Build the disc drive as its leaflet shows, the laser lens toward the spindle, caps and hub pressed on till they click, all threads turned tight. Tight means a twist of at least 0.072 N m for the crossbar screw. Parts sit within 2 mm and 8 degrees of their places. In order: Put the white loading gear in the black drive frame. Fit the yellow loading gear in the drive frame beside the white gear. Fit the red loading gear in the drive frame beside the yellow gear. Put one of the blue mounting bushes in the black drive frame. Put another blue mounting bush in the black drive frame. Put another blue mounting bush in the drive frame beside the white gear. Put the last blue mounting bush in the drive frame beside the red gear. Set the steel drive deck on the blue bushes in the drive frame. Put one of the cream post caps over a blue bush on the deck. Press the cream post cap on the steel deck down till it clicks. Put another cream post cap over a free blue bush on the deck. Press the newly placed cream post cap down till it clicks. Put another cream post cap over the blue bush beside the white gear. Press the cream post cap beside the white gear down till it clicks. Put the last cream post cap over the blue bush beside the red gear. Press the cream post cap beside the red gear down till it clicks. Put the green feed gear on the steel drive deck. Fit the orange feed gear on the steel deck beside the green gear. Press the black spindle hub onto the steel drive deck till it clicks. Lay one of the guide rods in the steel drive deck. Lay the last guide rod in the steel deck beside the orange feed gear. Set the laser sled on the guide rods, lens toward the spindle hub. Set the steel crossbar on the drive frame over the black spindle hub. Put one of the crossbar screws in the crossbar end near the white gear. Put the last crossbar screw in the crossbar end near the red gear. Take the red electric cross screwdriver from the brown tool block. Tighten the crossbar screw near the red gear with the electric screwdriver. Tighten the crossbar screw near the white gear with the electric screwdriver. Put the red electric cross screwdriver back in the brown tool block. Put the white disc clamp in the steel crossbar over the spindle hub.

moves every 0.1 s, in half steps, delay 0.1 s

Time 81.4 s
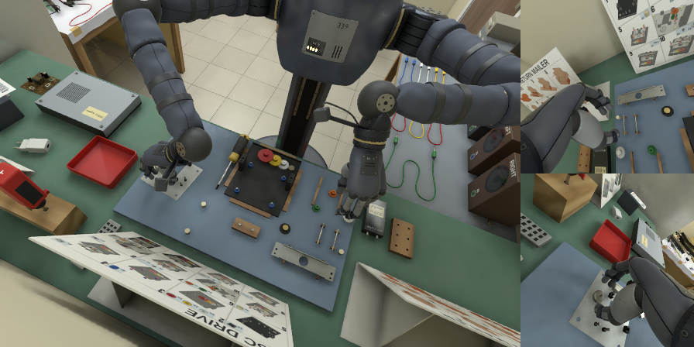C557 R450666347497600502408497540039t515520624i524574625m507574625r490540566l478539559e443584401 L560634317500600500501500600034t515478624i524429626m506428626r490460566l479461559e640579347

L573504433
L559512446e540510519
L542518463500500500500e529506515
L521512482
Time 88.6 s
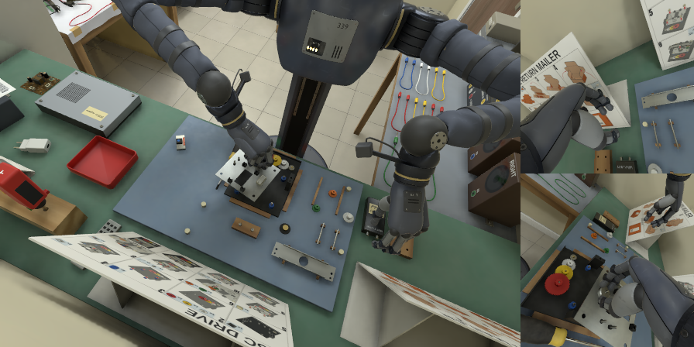C557 R513651356503600499590497457015t515535624i524563625m506565625r490542556l478542551e433581417 L576636303501600500501500600034t515478624i524429626m506428626r490460566l479461559e654583353

R532548506
R511544502500496500500e507518484
R500528502e503508493
Re502502498
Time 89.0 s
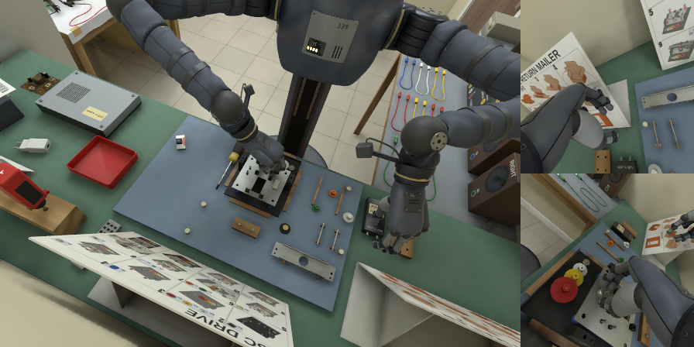C557 R520661357503600500595497470015t515535624i524563625m506565625r490542556l478542551e437587409 L576637303500600500501500600034t515478624i524429626m506428626r490460566l479461559e654583353

hold
hold
hold
hold
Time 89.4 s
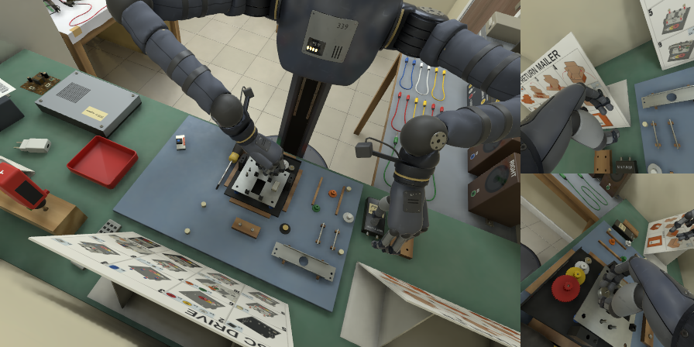C557 R520662357503600500595497470015t515535624i524563625m506565625r490542556l478542551e437587409 L576637303501600500501500600034t515478624i524429626m506428626r490460566l479461559e654583353

R498502500498500500500
R498506500496498501500
R498508500496498501500
R500508500
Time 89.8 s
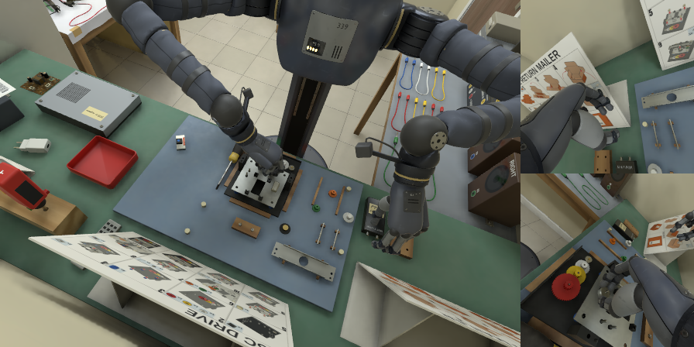C557 R520663357503600498596497471015t515535624i524563625m506565625r490542556l478542551e437587409 L576637303501600500501500600034t515478624i524429626m506428626r490460566l479461559e654583353

R500508500
R500508500
R500508500
R500508500
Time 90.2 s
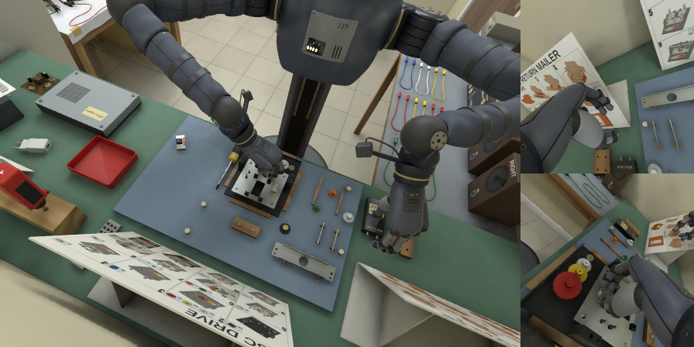C557 R519665357503600498596497471015t515535624i524563625m506565625r490542556l478542551e437588409 L576636303501600500501500600034t515478624i524429626m506428626r490460566l479461559e654583353

R500506500
hold
R500500500
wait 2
R500500500t501515495i498492498m500491497
Rt499500500i500499500m500499500
Rt500499500i500501500m500501500
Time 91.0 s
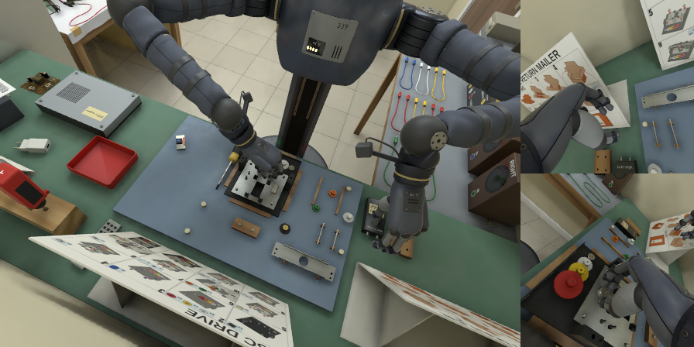C557 R519666357503600498596497471015t515534624i524563625m506565625r490542556l478542551e437589409 L576636303501600500501500600034t515478624i524429626m506428626r490460566l479461559e654583353

Rt500498500i500503500m500503500
Rt500497500i500504500m500504500
Rt500490500i500508500m500508500r500499502l500499501
Rt500488500i500508500m500506500r501497503l501498505
